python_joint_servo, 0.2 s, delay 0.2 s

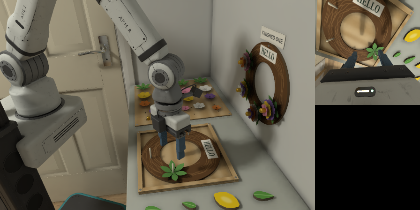R joints 96 35 111 -1 34 -60, 8 -499 71, -1 -1 -100, -58 -82 1, 65. Torso joints 526. Base. Camera -473 -663 499, 81 33 -50, 33 -94 -8
arm.servo_j([1.671, 0.606, 1.935, -0.015, 0.591, -1.042])
arm.gripper.move(0.065)
torso.move(0.526)
base.move(0.000, 0.000, 0.000)

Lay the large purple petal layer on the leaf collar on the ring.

arm.servo_j([1.467, 0.543, 2.056, -0.008, 0.537, -0.807])
